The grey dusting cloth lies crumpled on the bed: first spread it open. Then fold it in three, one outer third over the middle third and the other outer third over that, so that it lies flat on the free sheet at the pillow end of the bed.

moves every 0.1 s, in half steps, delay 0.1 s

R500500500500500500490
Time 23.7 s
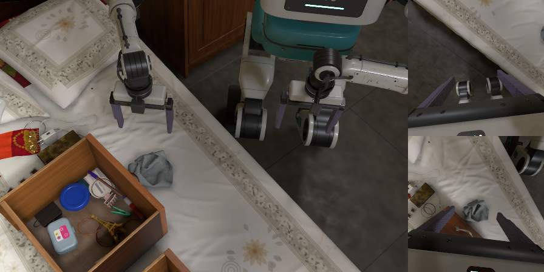C559 R465772423500600500599500488128e451714497 L575766421500600500401500512128e650706416

R501506502500494500500
R502514504500484500470
R503526505500470500500
R506536508500458500468
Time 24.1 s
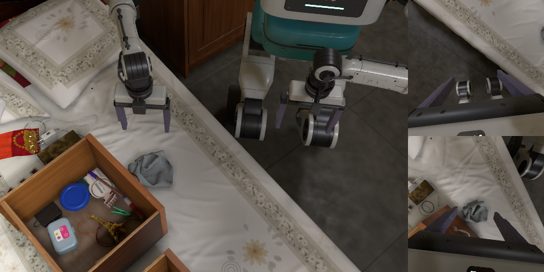C559 R465775424500600500600500501098e451714497 L575766421500600500401500512128e650706416

R507542510500454500500
R505544511500452500479
R505544511500450500500
R505542511500450500480
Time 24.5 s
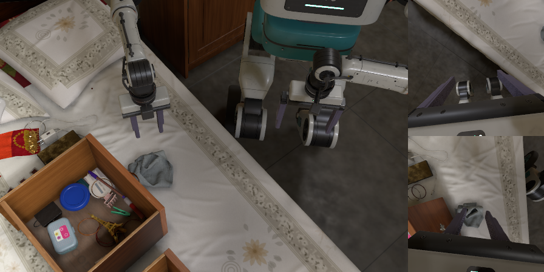C559 R466784426500600500593500537057e450714500 L575766421500600500401500512128e650706416

R505542511500452500500
R507542510500454500491
R506534508500460500500
R503526507500470500500
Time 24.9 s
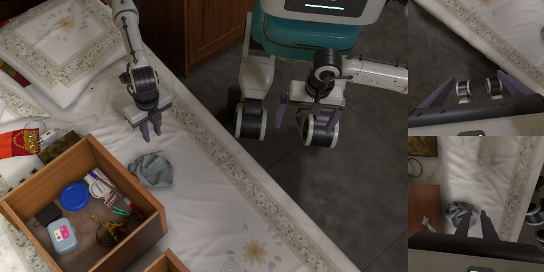C559 R468793429500600500575500567028e450716501 L575766421500600500401500512128e650706416

R502514504500482500500
hold
hold
R500506500
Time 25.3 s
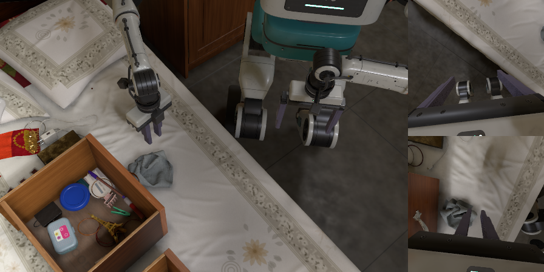C559 R468795429500600500569500572028e451716501 L575766421500600500401500512128e650706416

R494534496
R488564494
R490568494
R495558494
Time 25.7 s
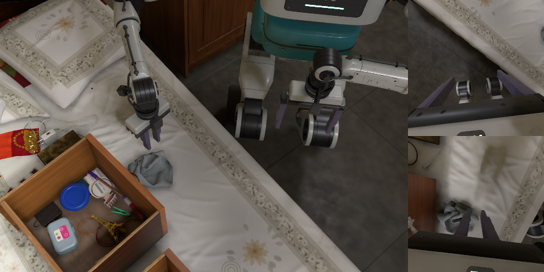C559 R466806428500600501569499572028e452720499 L575766421500600500401500512128e650706416

R494542492
R493528495
R491514491
R488508488
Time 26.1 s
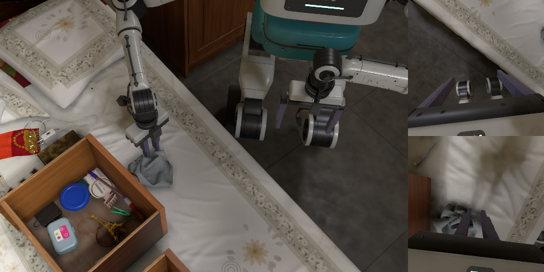C559 R465813426500600501569499572028e453724497 L575766421500600500401500512128e650706416

R492508493
R498512496
R500510500
hold
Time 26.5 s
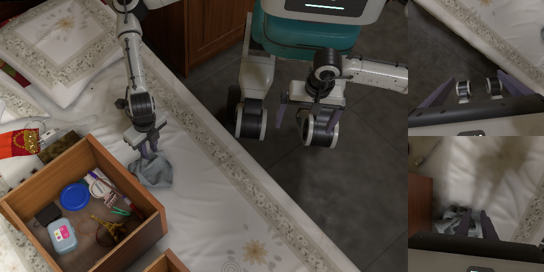C559 R464814425500600500569500572028e453725496 L575766421500600500401500512128e650706416

hold
R500508500500500500472
R500506500
hold
hold
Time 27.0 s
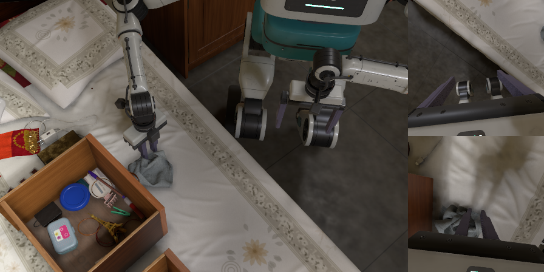C559 R464814425500600500569501572028e453725496 L575766421500600500401500512128e650706416

hold
hold
R504506505
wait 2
R514486498502496499500 L498502496495506507495
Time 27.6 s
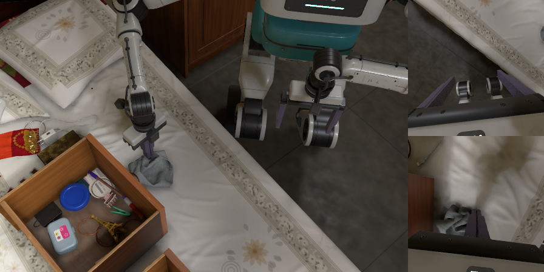C559 R463814425499600499569501572002e453725496 L575766421500600500401500512128e650706416

R523462489502492499500 L497506493489512514485
R529434477500488500500 L496510491483518519500
R535420472501484497500 L495512489478520524475
R536414469502482499500 L496512487475522526500
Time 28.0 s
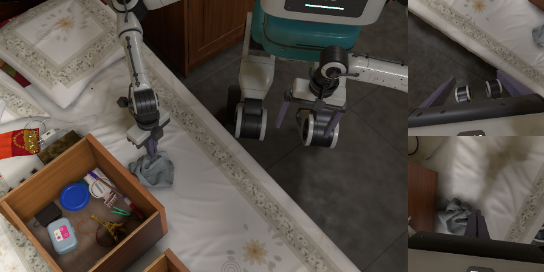C559 R468804422500600500564500577002e453723493 L574767419488599490403490523104e658709417

R538414468500484500500e505488464 L495512485472524525491
R540416467500484500500 L493512486471522523500
R540418467500484500500 L491512486473520522491
R545422465500484500500 L489512486472520520500
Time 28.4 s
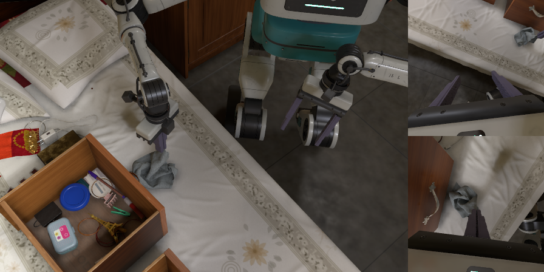C559 R477785414500600500553500584002e455721485 L573770416467591474411480542085e670714421

R552424460500484500500 L490510483471518518491
R556432455502484499500 L487510482471518518500
R559438452502486499500e528472429 L483510479473516517493
R562444450500486500500e527452432 L482510477474514515500
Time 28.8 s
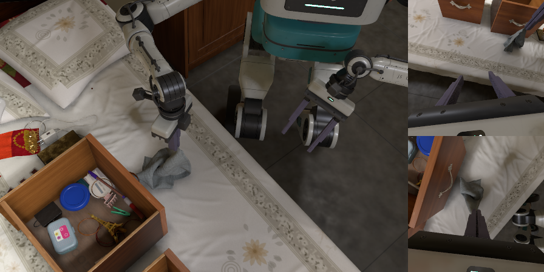C559 R489769405500600501543499590002e461719470 L570772412450578461422479559069e678720425

R562446448498488501500e530446437 L481508478473512513493
R563448447497488499500e537450438 L481508478473512513500
R565448446499488498500e544452439 L481508478473510513493
R565448446500488500500e551448440 L481508478471510514500
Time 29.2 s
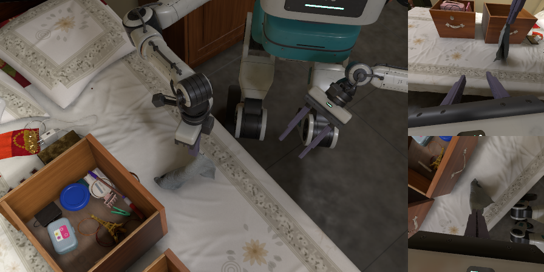C559 R503756394500600500534500594002e469707455 L566774407439563452430485570055e681727429

R565448446498486501500e555448444 L481508478471510514492
R566448448497486499500e561444446 L482508477472508511500
R561452451499488498500e562452454 L482508480474508510497
R549460459499492498500 L483504484478506509500
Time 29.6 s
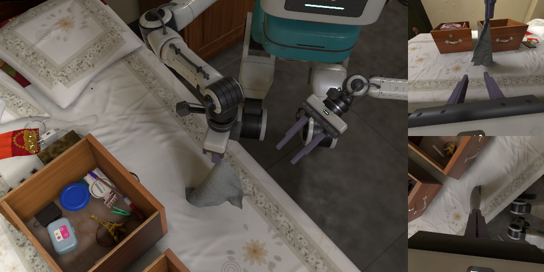C559 R517745382500600501524499597002e483696444 L562776403430546445436494577044e683735434

R535472472498494501500 L489504487483504506500
R517484485498496501500 L495502494491502504500
R506496495
hold
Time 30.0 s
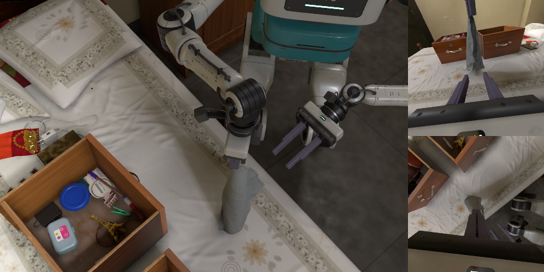C559 R524740377500600500521500598002e489693440 L560777401427538443438500579044e683739436

hold
hold
hold
hold
